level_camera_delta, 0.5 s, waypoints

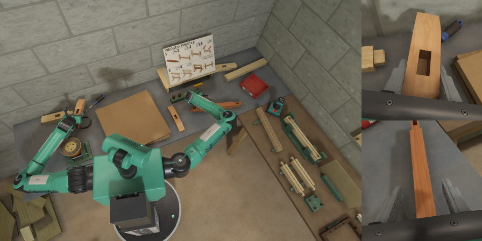R 299 1446 925, 79 60 12, 16 0 -99, 62. L -649 1414 793, 1 62 79, 100 0 -1, 44. Base. Camera 1527, 4 88 47, 100 -5 0

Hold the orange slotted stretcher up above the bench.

R507540503499500500487 L500500500500500500490 B500500500
